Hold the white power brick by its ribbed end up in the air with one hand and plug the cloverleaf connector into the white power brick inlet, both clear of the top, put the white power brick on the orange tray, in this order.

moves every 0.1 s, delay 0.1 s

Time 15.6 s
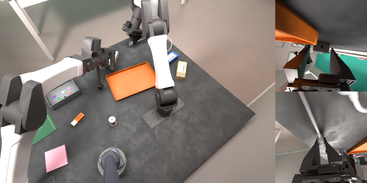C558 R494652430464591478553500415019 L459651388527562574405504532064

L500518500487502510500
L498522499486502511500
L495526493485502511500
hold
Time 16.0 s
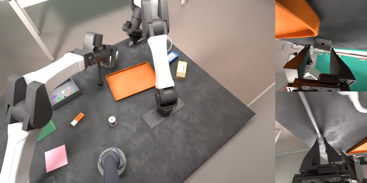C558 R494652430464591478553500415019 L461649392526565571406501533064

hold
hold
hold
L498514495
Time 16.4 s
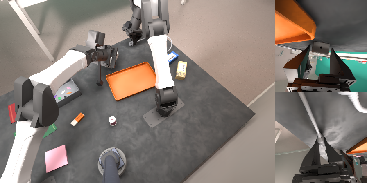C558 R494652430464591478553500415019 L460653389523573565406500534064

hold
hold
L499511499498501503460
L499512498498501503460
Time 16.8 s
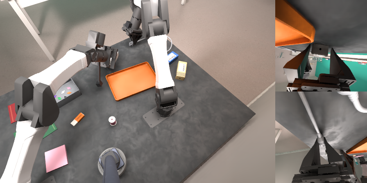C558 R494652430464591478553500415019 L460653389523573564406500534064

L499512498498501503460
L499513498497500503460
L499513498497500503490
L499513498497500503490
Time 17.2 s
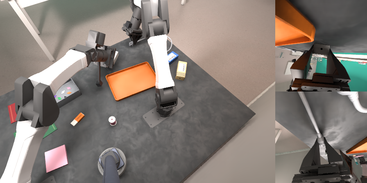C558 R494652430464591478553500415019 L460653389523573564406500534045

L499513497498500503490
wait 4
R500501499500500500500 L498498497499501503500
R496496499501500501500 L498483497501501503500
R494491497502501502500 L498470496502501502500
R492486495 L497457495504501503500
R492481492503502503500 L496445493508502507500
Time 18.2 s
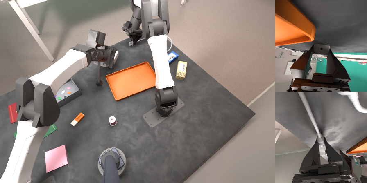C558 R493652429464591478553501415019 L460652389523573564406500534045

R491475490504502503500 L495435492512504511500
R488469489505502504500 L495430496517506516500
R486463489507502504500 L496429502522508519500
R484461489507502505500 L496434508525509522500
